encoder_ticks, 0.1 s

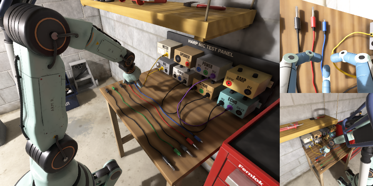R joints -24 -3 119 11 22 40, 454 229 55, 39 35 -85, 85 -49 19, 22, tips 0 -19 133, 16 10 133, -17 10 133. Torso joints 8. Base. Camera 96 -428 535, 40 70 -60, 84 -53 -6
1771,2010,3401,2175,2299,2501,22,0,-19,133,16,10,133,-17,10,133,8,0,0,2048

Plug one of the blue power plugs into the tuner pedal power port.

1739,2028,3383,2132,2308,2470,22,0,-19,132,16,10,133,-16,10,133,8,0,0,2048
